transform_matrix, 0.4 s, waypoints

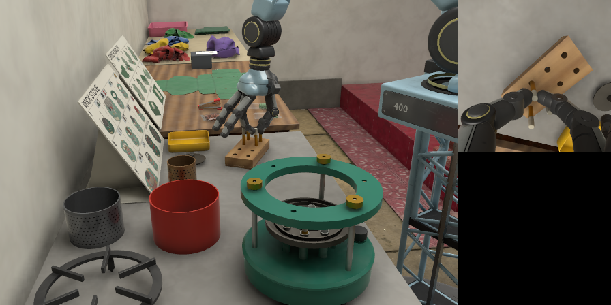R 267 -482 89, 7 -1 -100, 99 -12 7, 3, tips 0 -15 175, 30 114 165, 0 12 177, -30 114 166. Base. Camera 966 553 540, -46 -79 -39, -86 51 -3
matrix: 0.116 0.991 0.068 0.267 0.993 -0.116 -0.009 -0.482 -0.001 0.068 -0.998 0.089; gripper: 0.003; thumb: 0.000 -0.015 0.175; index: 0.030 0.114 0.165; middle: 0.000 0.012 0.177; ring: -0.030 0.114 0.166
base: 0.000 0.000 0.000

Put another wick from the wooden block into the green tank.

matrix: 0.094 0.993 0.069 0.271 0.996 -0.094 -0.008 -0.470 -0.002 0.069 -0.998 0.141; gripper: 0.000; thumb: 0.000 -0.002 0.169; index: 0.030 0.101 0.174; middle: 0.000 -0.009 0.167; ring: -0.030 0.101 0.174
